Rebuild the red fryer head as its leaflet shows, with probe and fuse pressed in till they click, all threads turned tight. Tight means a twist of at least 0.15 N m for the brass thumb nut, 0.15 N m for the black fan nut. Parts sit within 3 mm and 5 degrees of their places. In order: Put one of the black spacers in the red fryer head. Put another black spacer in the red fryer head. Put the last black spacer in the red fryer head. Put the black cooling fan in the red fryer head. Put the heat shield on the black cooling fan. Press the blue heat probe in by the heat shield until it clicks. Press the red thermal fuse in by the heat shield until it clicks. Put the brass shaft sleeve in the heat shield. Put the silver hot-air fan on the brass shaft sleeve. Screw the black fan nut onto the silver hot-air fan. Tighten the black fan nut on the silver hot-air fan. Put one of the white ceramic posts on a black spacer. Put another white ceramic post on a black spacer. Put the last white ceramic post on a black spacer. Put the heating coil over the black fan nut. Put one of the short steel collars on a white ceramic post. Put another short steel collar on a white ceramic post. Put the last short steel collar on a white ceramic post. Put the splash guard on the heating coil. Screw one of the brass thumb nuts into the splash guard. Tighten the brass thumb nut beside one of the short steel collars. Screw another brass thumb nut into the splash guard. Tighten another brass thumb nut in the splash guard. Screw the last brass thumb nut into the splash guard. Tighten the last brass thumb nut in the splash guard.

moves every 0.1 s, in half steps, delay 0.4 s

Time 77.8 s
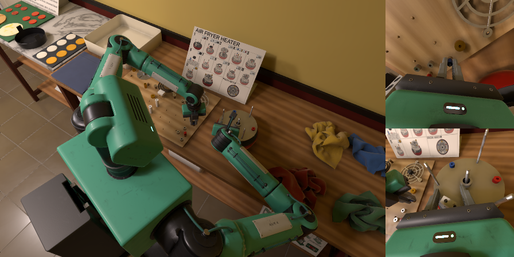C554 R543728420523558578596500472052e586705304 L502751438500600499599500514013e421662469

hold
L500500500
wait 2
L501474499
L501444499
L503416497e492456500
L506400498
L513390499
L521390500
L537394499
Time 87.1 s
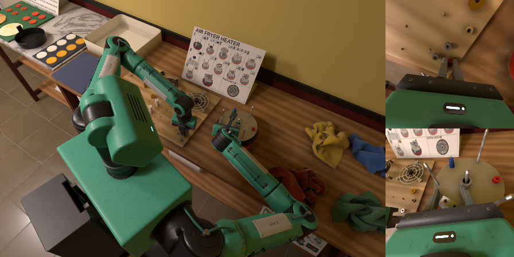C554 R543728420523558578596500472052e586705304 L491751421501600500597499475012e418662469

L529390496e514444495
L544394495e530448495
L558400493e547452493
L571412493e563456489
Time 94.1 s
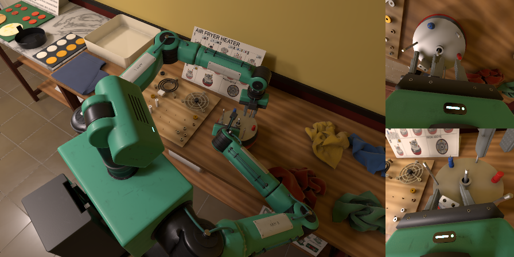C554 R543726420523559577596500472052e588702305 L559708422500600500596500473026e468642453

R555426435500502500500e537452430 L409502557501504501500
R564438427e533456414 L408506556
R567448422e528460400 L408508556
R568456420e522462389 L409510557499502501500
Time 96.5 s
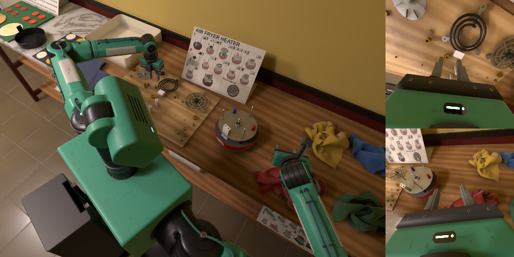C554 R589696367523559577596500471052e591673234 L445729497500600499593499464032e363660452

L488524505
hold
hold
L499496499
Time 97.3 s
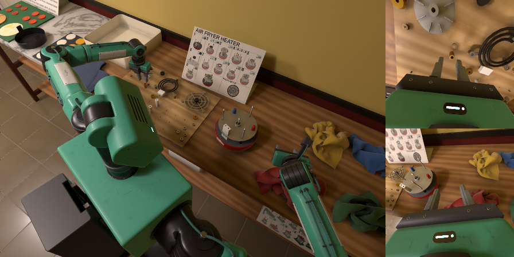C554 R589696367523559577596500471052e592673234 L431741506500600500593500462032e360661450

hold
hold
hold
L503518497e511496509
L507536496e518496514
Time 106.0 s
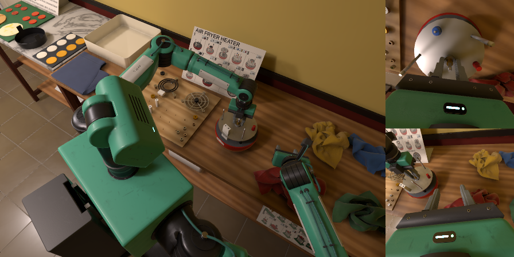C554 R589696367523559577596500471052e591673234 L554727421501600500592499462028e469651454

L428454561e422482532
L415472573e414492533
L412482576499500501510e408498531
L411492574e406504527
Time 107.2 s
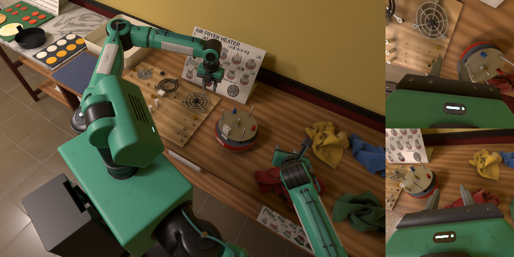C554 R589696367523559577596500471052e591673234 L516705456501600499592499462038e420644467

L412516573501500501500
L415518573
L415520573
L415520573e444516485
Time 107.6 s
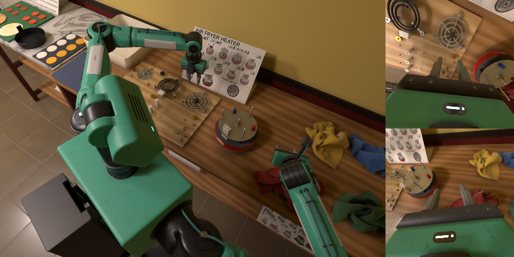C554 R589696367523559577596500471052e591673234 L497708472501600499592499462038e402647467

L414522571e449512484
L414524571e458512486
L415526570e460512485
L418528570
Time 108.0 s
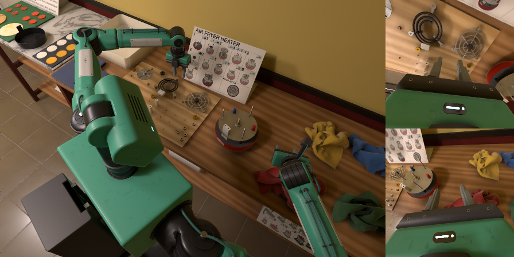C554 R589696367523559577596500471052e591673234 L480712488501600499592499462038e387652464

L418530570
L415532570
L417534569
L418538567
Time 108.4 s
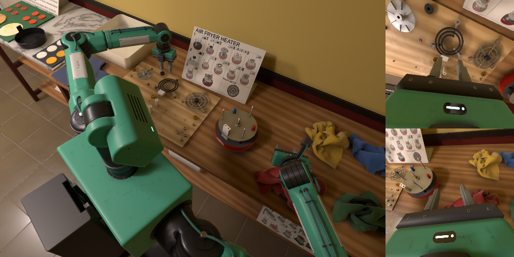C554 R589696367523559577596500471052e592673234 L462718503501600500592499462038e378655460

L422542566e500508500
L425548564501500501500e510506505
L433554557e518508508
L450558540
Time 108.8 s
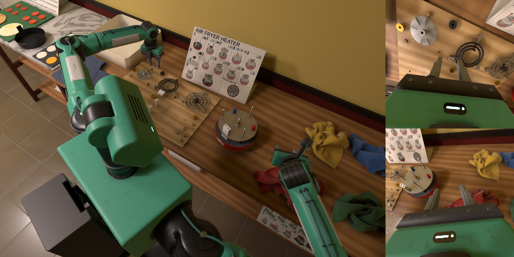C554 R589696367523559577596500471052e592673234 L445726519501600499592499462038e374658458

L472552522
L488530508
hold
hold
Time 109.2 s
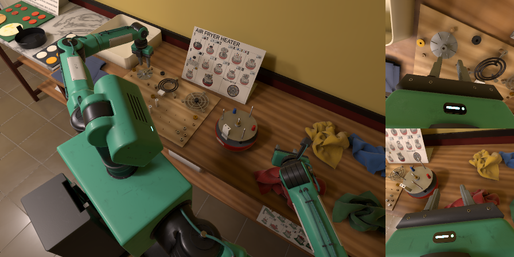C554 R589696367523559577596500471052e592673234 L430737532500600499592500462038e376660459

hold
hold
hold
L503498497
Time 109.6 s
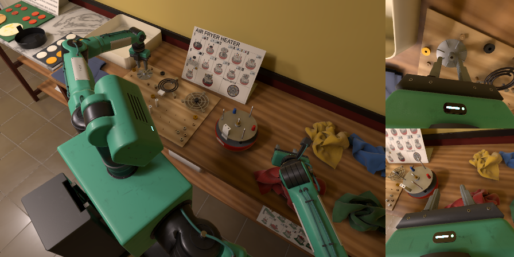C554 R589696367523559577596500471052e592673234 L427743534500600500592500462038e377661460

L504498496
hold
hold
L500496497
hold
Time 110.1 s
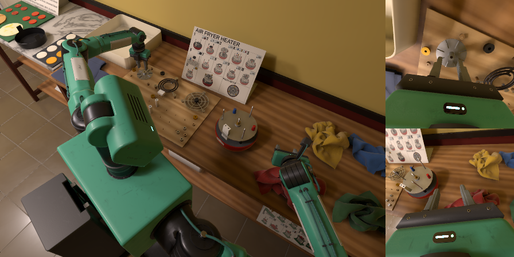C554 R589696367523559577596500471052e592673234 L428743534500600500592500462038e377661460

L500504497
L502522496
L503536497
L503536497
L503526497
L500510497
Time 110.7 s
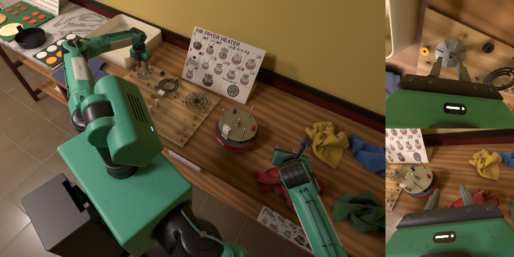C554 R589696367523559577596500471052e592673234 L428745534500600500592500462038e378662460

hold
L499496499501500499462
hold
hold
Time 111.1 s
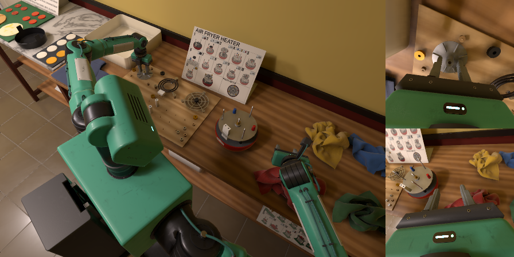C554 R589696367523559577596500471052e592673234 L429751534500600500592500462038e379663461

hold
hold
hold
L502472496
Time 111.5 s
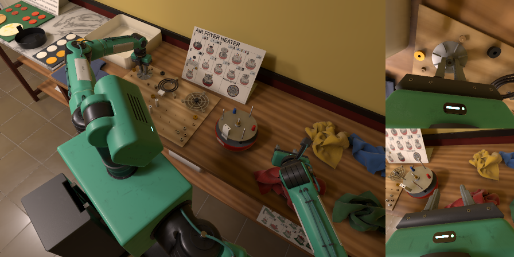C554 R589696367523559577596500471052e592673234 L428751534501600500592500462020e379663461

L505450493
L517440480
L533444465500502500500
Re501502501 L552446451500504500500e496482498
L567448440499504501500e504480502
L576450432499504501500
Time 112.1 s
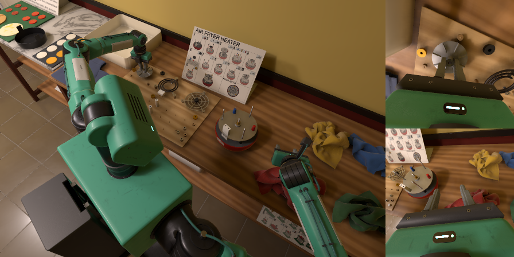C554 R588696367523559577596500471052e592673234 L430743532501600500592500462020e376661460

L578454431500506500500
L575456431
L575458431499504499500
L578460431499504499500
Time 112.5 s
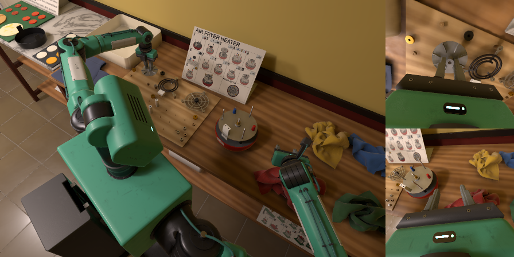C554 R589696367523559577596500471052e592673234 L443733521500600500591500459020e375658459

L578462428499506499500e533484513
L578462428e540478515
L578464428500504500500
L579466430500506500500
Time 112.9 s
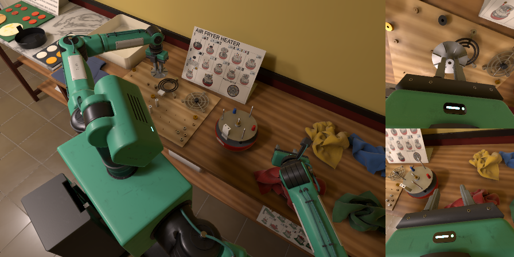C554 R589696367523559577596500471052e592673234 L459725506500600500590500456020e378656461

L579466430
L578468428499504499500
L578470428499504499500e567480515
L578470428500506500500e570474513
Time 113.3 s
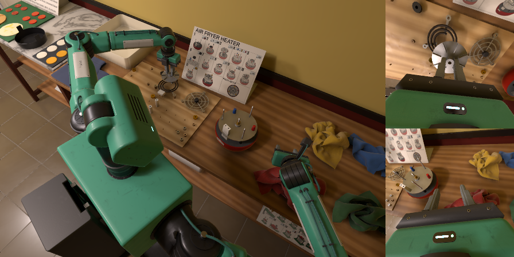C554 R589696367523559577596500471052e592673234 L476717492500600500588500453020e387653464

L579470430500506500500e577478512
L579472427e577482509
L579474427499504499500e582478505
L578476428500506500500
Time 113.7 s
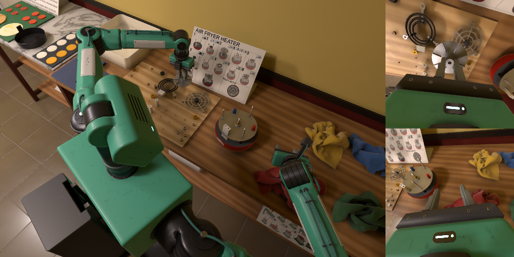C554 R589696367523559577596500471052e591673234 L492711477500600500587500450020e400648466

L578476428
L579478427499504499500
L579480427500504497500e590484490
L579482427501504499500e593482484
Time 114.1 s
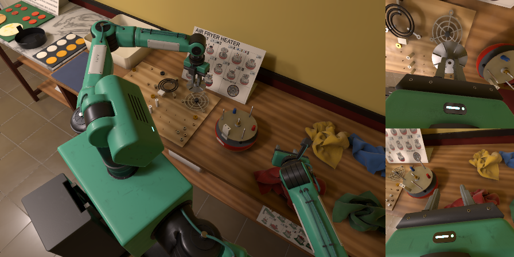C554 R589696367523559577596500471052e592673234 L509706462500600500585500447020e416644467

L579486427500506500500e595486480
L579490427e596492476
L581494428499504499500e595496472
L579502430500504497500e594502467
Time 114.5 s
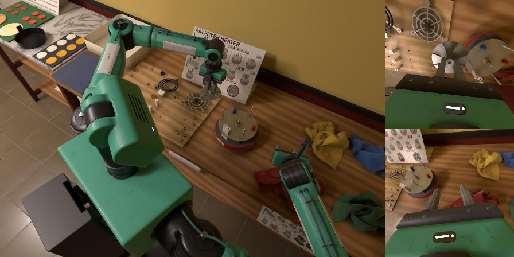C554 R589696367523559577596500471052e591673234 L526702446500600500583500445020e435640465

L575514431501506499500e591508464
L563530441e578518468
L546542456499504499500e562524474
L524546476
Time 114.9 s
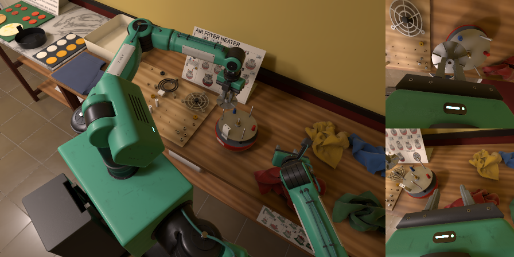C554 R589696367523559577596500471052e591673234 L544702431500600500581500442020e455639459

L506538492
L497522500
hold
hold
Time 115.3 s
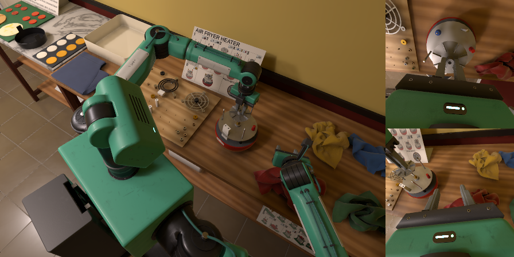C554 R589696367523559577596500471052e591673234 L555710421500600500580500439020e467643454

hold
hold
hold
L494498502
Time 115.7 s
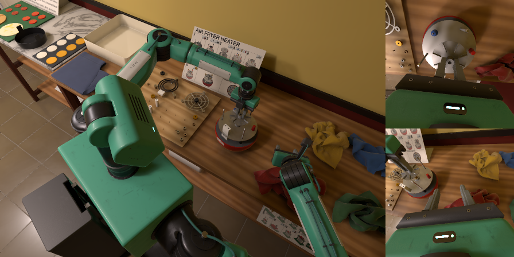C554 R589696367523559577596500471052e591673234 L555713421501600499580499439020e468645454

hold
hold
hold
L494504500
L494508500501502501500
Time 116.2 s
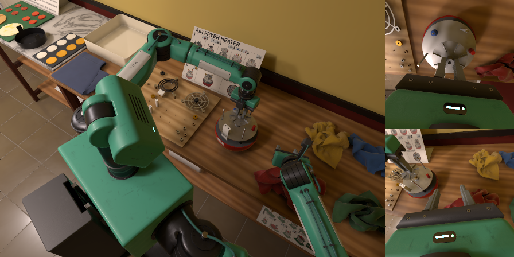C554 R589696367523559577596500471052e591673234 L554713421501600499580499439020e467645454

L497510500
L497510500
L497508500
hold
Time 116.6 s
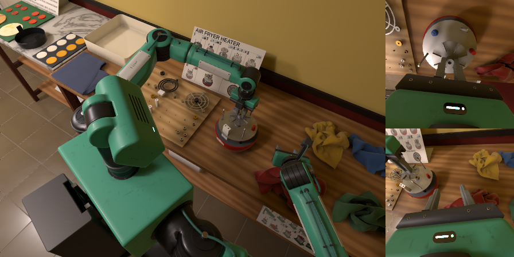C554 R589696367523559577596500471052e591673234 L554714421500600500579500439020e467645454

hold
hold
L496512501
L496526501
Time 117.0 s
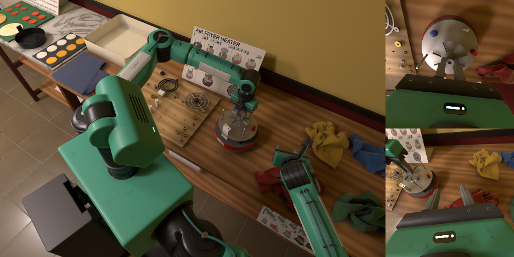C554 R589696367523559577596500471052e591673234 L554716421500600500579500439020e468646454

L496528501
L496520501
L496512501
hold
hold
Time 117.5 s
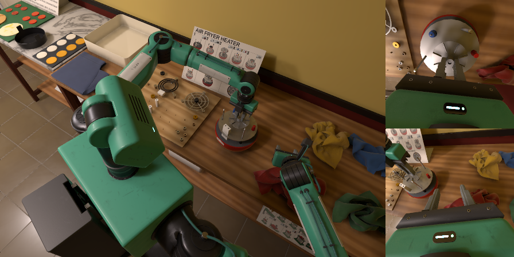C554 R589696367523559577596500471052e591673234 L554720421500600500579500439020e468648454

L496500501500500500514
hold
hold
hold
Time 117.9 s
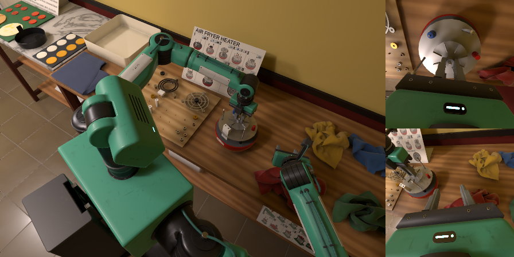C554 R589696367523559577596500471052e591673234 L554721421500600500579500439020e468649454

hold
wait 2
L496472501e500482497
L491450505
L478450520501498499500
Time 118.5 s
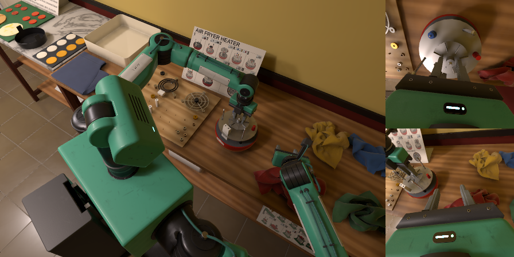C554 R589696367523559577596500471052e591673234 L554721421500600500579500439034e468649454

L459468542
L440484564500498500500
L429492579499498501500e423498534
L423500585500496500500e416498532
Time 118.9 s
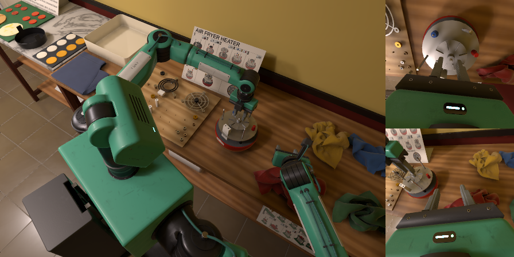C554 R589696367523559577596500471052e591673234 L553714423500600500579500439034e466645455

L421504583500496500510
L421508583
L421510586500498500500
L421512586500496500500e420510515
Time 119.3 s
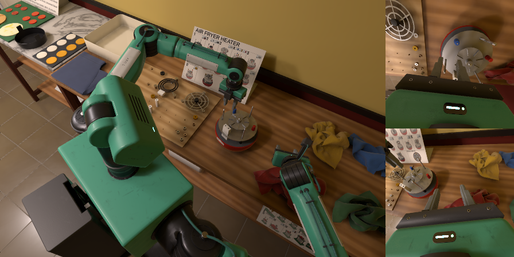C554 R589696367523559577596500471052e591673234 L539712438500600500581500441034e450644462

L421514583e421508511
L423514582501498501500e429512507
L423516582501498501500e432516505
L423518585500496500500e435516502
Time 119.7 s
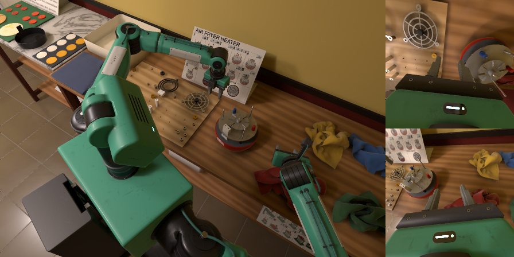C554 R589696367523559577596500471052e591673234 L523715456501600500582499442044e431647467

L423518585e438512499
L424520583500496500500
L424518581
L423520582501498501500
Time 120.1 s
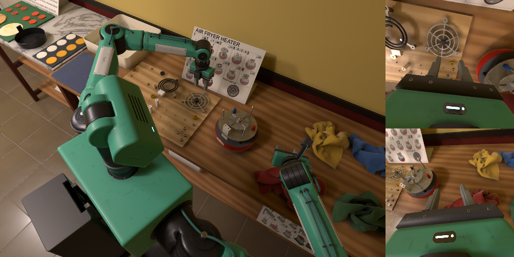C554 R589696367523559577596500471052e591673234 L508718474501600500583500444044e415649468

L423522582501498501500
L424524581500496500500e469510495
L426524582500496500500
L426524582
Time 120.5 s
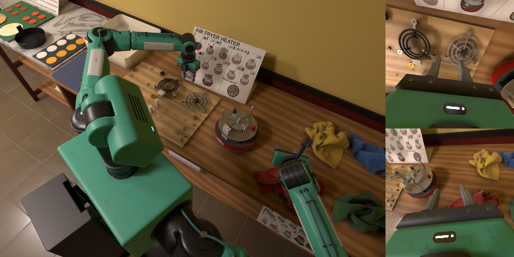C554 R589696367523559577596500471052e591673234 L492723492501600500584499446044e403653467

L426528579501498501500
L427532578501496501500
L427534578e499512499
L430536575501498499500e508512503
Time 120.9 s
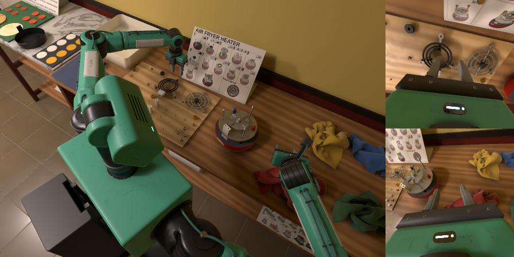C554 R589696367523559577596500471052e591673234 L476728510500600499585499447044e396656466

L438540566501498499500
L455544546
L473540527501498501500
L490524509
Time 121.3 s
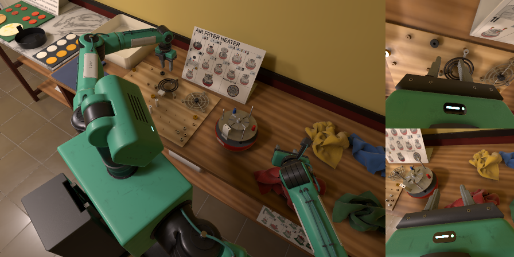C554 R589696367523559577596500471052e591673234 L461736527500600499586499449044e394659466

L499506501
hold
hold
hold
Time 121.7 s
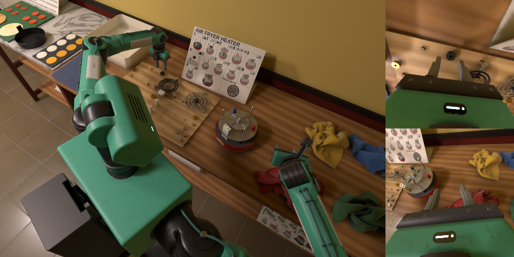C554 R589696367523559577596500471052e591673234 L455745535500600499587500450044e396663466

hold
L502498496
L503496495
hold
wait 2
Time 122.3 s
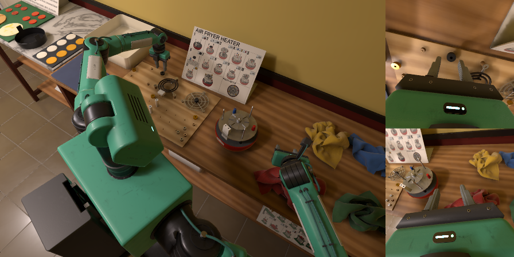C554 R589696367523559577596500471052e591673234 L455745535500600500587500450044e397663466

L499510496500488500500
L500520494500474500500
L502526496500470500500
L502524496501474499500
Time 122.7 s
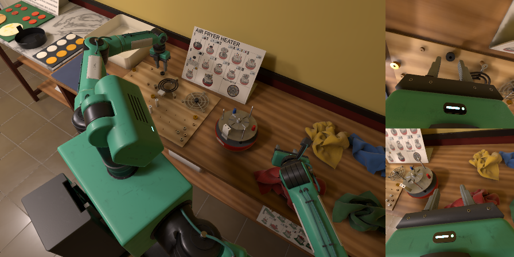C554 R589696367523559577596500471052e591673234 L455744534500600500587500450044e397663466

L499524496501484499500
L497524497500494500500
L499516499
hold
